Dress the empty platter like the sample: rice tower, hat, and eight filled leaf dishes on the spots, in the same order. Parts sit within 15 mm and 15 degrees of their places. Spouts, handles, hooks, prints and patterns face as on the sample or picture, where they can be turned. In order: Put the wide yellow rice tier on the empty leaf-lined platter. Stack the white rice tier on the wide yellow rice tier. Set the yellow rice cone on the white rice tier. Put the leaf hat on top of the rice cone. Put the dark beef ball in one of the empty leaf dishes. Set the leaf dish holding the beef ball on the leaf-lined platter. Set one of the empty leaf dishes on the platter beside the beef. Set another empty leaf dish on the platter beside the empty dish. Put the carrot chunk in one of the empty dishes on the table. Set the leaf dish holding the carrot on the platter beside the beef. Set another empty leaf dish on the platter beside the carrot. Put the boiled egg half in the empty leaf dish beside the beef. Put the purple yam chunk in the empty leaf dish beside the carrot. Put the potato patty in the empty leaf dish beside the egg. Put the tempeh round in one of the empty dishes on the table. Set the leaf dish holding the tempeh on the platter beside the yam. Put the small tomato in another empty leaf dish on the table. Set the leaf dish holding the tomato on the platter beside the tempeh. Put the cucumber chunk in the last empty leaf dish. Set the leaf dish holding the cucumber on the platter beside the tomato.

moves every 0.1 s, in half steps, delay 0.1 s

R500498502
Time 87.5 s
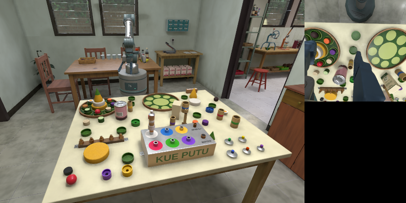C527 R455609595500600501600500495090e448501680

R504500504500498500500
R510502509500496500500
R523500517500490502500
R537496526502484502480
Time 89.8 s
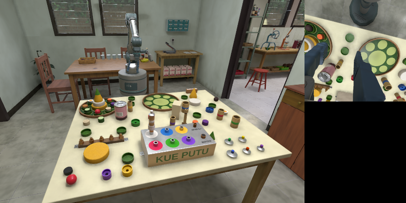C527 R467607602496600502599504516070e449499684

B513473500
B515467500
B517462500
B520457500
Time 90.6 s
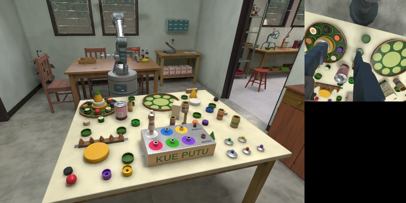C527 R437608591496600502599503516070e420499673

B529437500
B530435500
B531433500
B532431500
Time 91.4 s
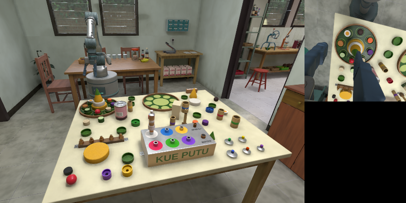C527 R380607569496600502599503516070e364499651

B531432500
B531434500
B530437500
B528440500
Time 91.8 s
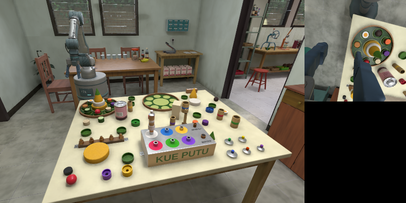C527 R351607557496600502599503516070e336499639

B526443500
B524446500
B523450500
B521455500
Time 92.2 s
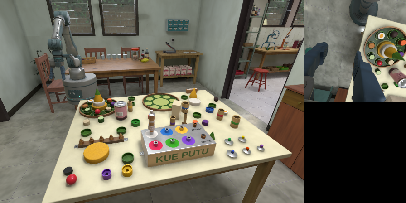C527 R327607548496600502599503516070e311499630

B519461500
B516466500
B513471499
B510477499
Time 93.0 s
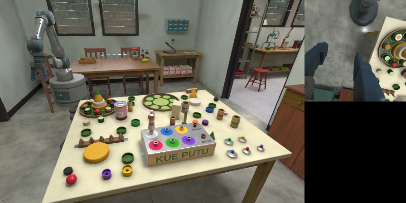C527 R301607538497600502599503515070e285499620

B516492501
B529485500
B540479500
B549474500
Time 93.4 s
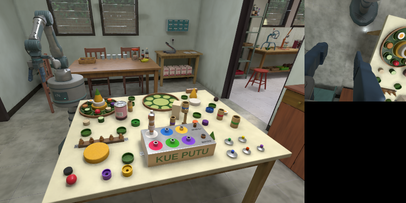C527 R298607533496600501599504516070e282499614

B555471501
B557470500
R500496504 B556471500
B551473500
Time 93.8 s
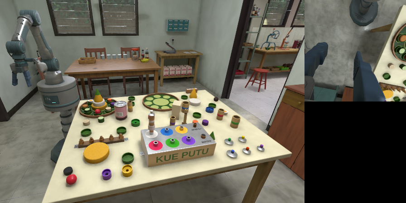C527 R285608511496600502599503516070e269499593

B544477500
B533482500
R502498506500500500500 B521489500
B510496500
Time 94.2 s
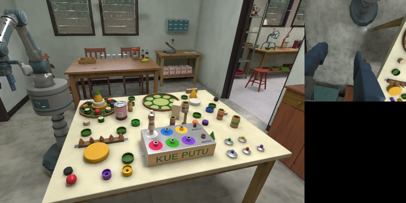C527 R274607493497600502599503516070e258499576

B510502500
B520506500
B535509500
B548512500
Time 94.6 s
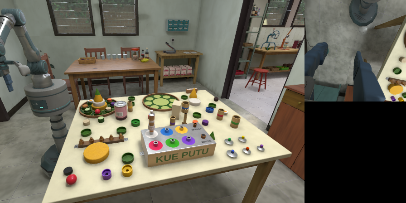C527 R274607489497600501599503516070e258499570

B557514500
B561515500
B560515500
B556514500
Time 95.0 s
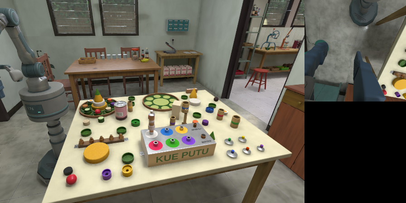C527 R278608465496600502599503516070e262499547

B548512500
B537509500
B523506500
hold
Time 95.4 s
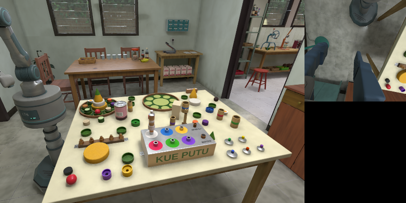C527 R282608444496600502599503516070e266499527

hold
R498496504
hold
hold
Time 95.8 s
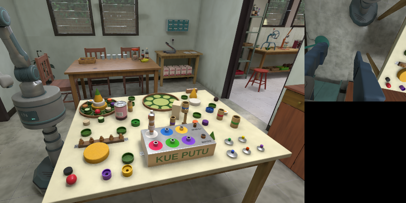C527 R282607443496600502599503516070e266499525

hold
hold
hold
B505503500
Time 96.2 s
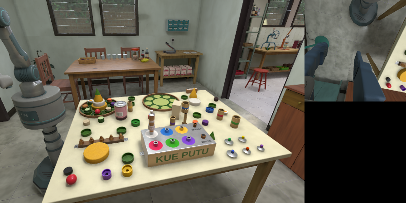C527 R282607442496600502599503516070e266499524

B516510500
B530519500
R504502494 B541525500
B545527500
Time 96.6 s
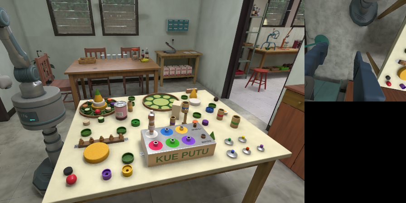C527 R286607434497600502599503516070e272499513

B541525500
B532520500
B518511500
B508508500
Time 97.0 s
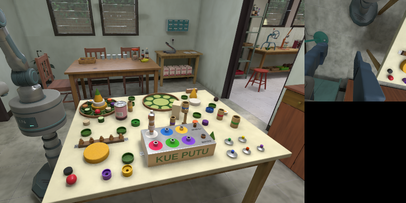C527 R295608418496600502599503516070e279499501

B507516500
B514531500
B520542501
B521544501
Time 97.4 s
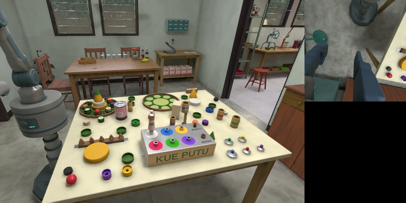C527 R303607413497600502599503516070e290499493

B518538501
B512525500
hold
hold
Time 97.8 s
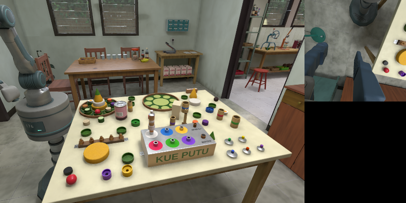C527 R318608405496600502599504516070e300499488

B499498500
R504500500 B496493501
B495491501
hold
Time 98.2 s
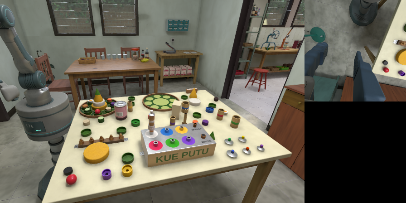C527 R317608406496600502599503516070e300499488

hold
hold
hold
hold
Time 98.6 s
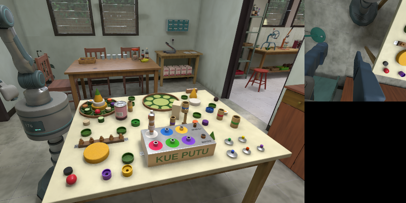C527 R315608407497600502599503516070e299499489

hold
hold
hold
hold
hold
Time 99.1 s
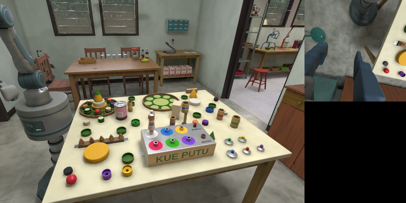C527 R315608407496600502599503516070e299499489

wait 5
B499499500
B498497500
B498495500
B498495500
B500501500
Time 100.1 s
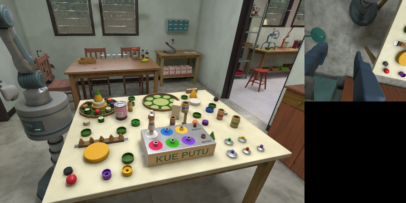C527 R314608408496600502599503516070e297499490

R508502502500498500500
R524510505500494502500
R541518510502486502500
R555524517502480502500
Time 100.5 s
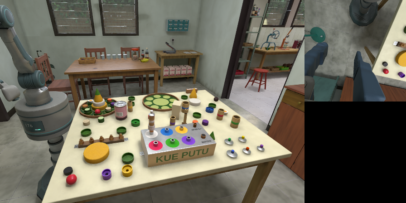C527 R316609408496600502598504518070e298499489

R577530518504474502500
R591536521504470504500
R599538522504468504500
R599540524506468502500
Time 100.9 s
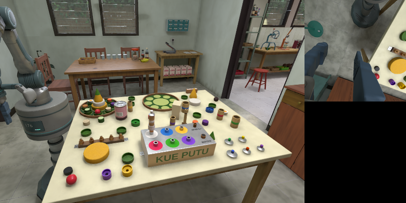C527 R331615411493600503594506535070e305501485

R599538522506468502500
R597538522506468500500
R597538524506468500500
R597538524506468500500
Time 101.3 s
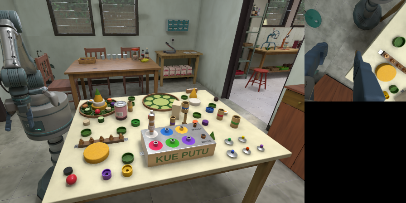C527 R352624415489599505583507556070e317506479

R597536522506466502500
R597536522506468502500
R597538522508468500500
R597538522508468500500
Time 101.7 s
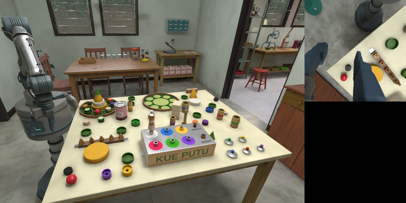C527 R372632420485599507567506574070e330514475

R597538522508468500500
R597538524508468500500
R597538524508468500500
R597536522508468500500
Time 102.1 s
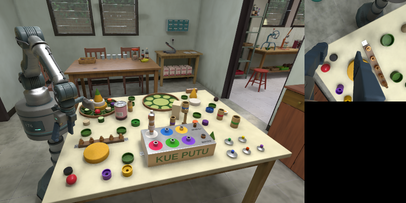C527 R393641424481598509548501588070e345525471

R597538522508468500500
R597538524510470501500
R597538524510470501500
R597538522510470499500
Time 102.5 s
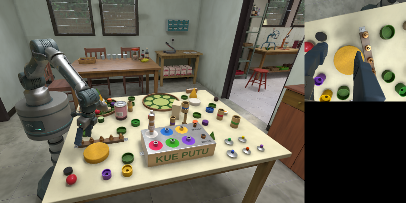C527 R416650429477597511524495597070e363545470

R593540521510470499500
R589540519508470498500
R571534516506476500500
R553526513506484500500
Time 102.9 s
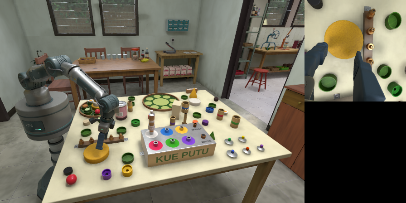C527 R434658432474596512505489599070e373562470

R529518510504490498500
R514512507502494498500
R504502504
hold
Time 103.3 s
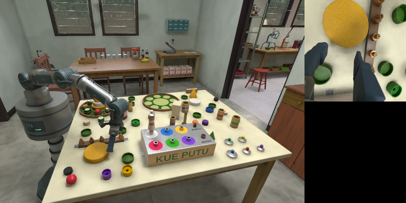C527 R442662434473595513496485599070e378577470

hold
hold
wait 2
R494496502
hold
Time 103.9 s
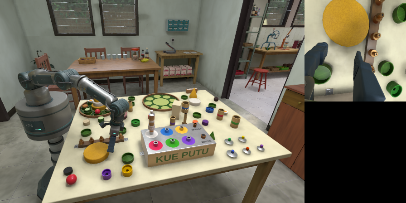C527 R442663434473595513496485599070e378578470

hold
hold
R496504504
R496514504
R496532504
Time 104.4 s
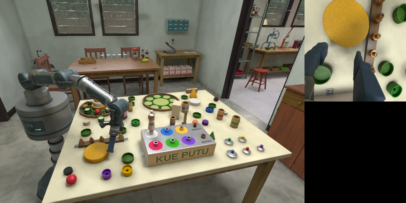C527 R442663434473595513496485599070e378578470

R496544504498500500500
R492546504
R488536503
R484520501
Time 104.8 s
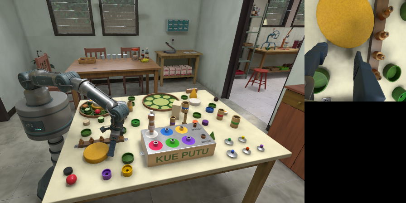C527 R441673434473595512496486599070e379582470

R480506501
R476496501
R470496498
R460496496
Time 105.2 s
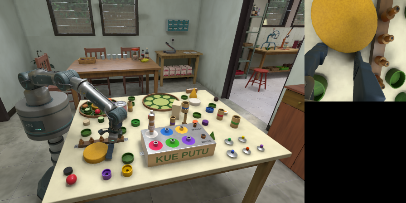C527 R438675434473595512496486599070e377576469

R450496493
R434496490
R423496488
R417494485
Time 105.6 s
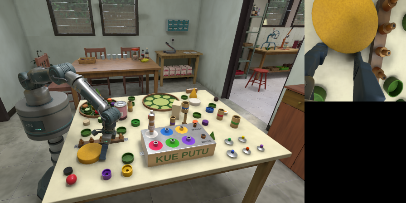C527 R427675432473596512496486599070e372563467

R419496485
R419496485
R417496487
R418496491500500502500
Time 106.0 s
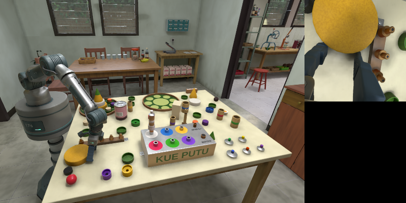C527 R412675429474596512496486599070e367555465

R424496496
R438496500
R450496501
R464498502
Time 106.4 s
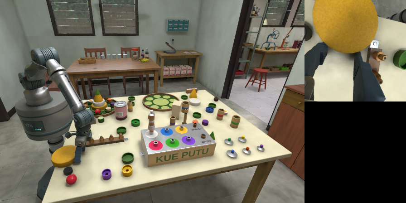C527 R397674427473596512496486599070e360547463

R476498503
hold
R494496504
hold
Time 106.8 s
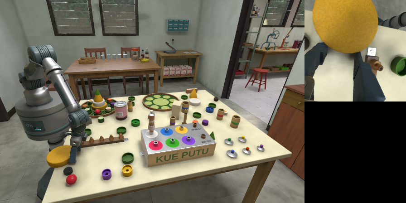C527 R392674427473595512496486599070e358544463

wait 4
R500498500
hold
hold
hold
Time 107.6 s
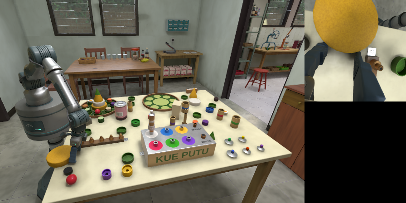C527 R392674427473595512496486599070e358545463

R506490502
R514482503
R512466501498500498500
R504454500498502496500
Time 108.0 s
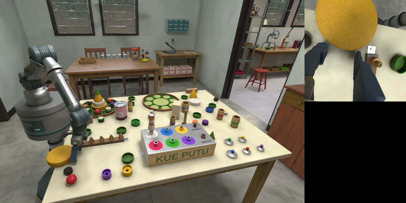C527 R394672427473595512496486599070e358544463

R492456500499510490500
R482466497499516482500
R476472493499522476500
R476472493501524474500
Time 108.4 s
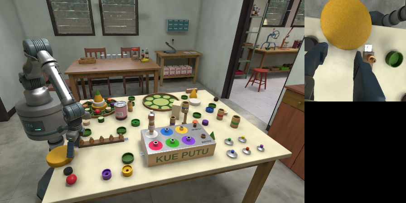C527 R392665426483598513503487599070e353537464

R474472495504526472500
R474470495504528472500
R474470493504528472500
R476470493506526472500
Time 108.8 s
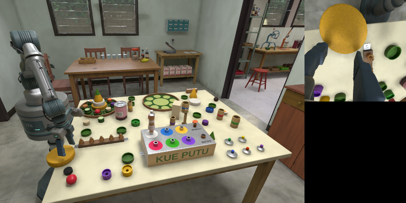C527 R387659424505599516519483597070e341527464

R474472493508526472500
R474472495510526473500
R474472495512526473500
R474472495512524473489
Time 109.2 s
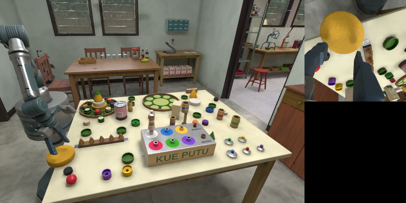C527 R383654422527594519533473590070e330521463

R474472493514524473500
R474474493514524473500
R474474493515524475500
R474476495517522475500
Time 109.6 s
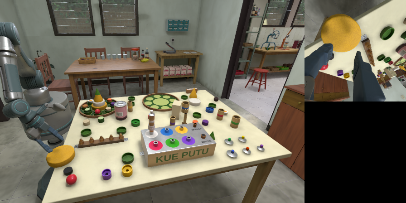C527 R377648420550584521542455579059e319518460

R474476495520522473500
R472478494520520473500
R472478492520520473500
R472480494521520475500
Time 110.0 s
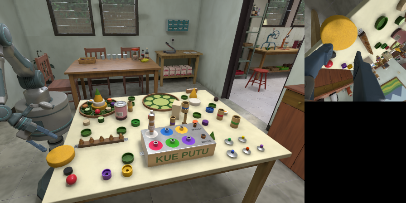C527 R372644419566572522543439567059e313519457

R472484494523518475500
R472484492524516473500
R472488492524516473500
R472490492524514473500
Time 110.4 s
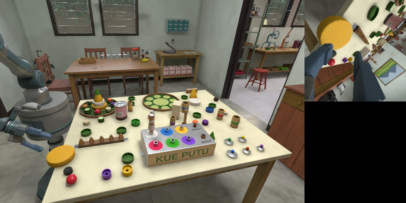C527 R367641417581554523538422550059e306523450

R472494494526512473500
R472498494527512476500
R472504494527512476500
R472510494528510474500
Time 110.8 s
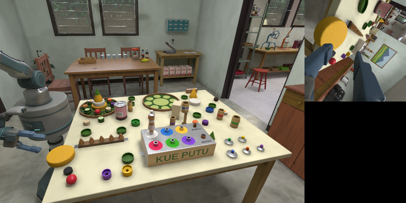C527 R361641415591534523526408530059e299531442

R470520492528508474500
R470534492527506476500
R474556495525504477500
R476574495523504479500
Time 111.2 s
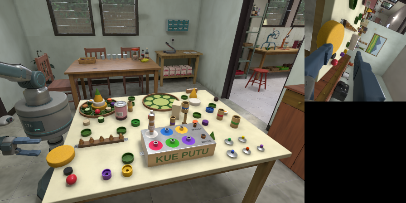C527 R356646413597512523510401510059e293546431

R484582497515502485500
R490578499508502492500
R496558502
R498536502
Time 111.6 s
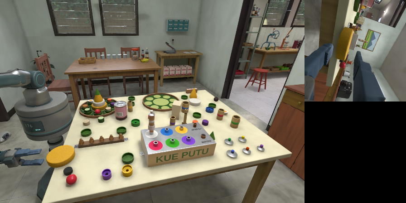C527 R353664412598500522500400500059e289571421

R500514502500500500500
hold
hold
R500498502
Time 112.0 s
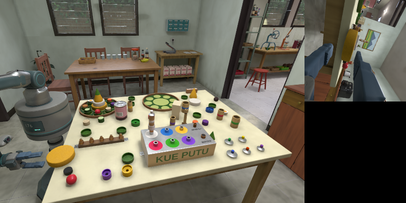C527 R353666412598500522500400499059e289573420

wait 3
R500498502
hold
hold
R512498503
R524496507
R545496513
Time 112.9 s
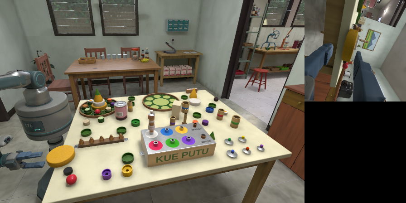C527 R353666412598500522500400500059e290573420

R557496513
R559500513
R547502511498502498500
R531504510
